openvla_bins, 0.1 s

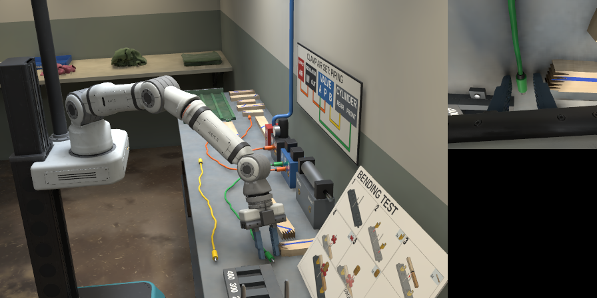R 116 269 1339, 17 99 -2, 94 -16 30, 30. Base. Camera 755, -4 -93 -36

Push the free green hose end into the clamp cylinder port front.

128 128 128 128 128 128 1 128 128 128
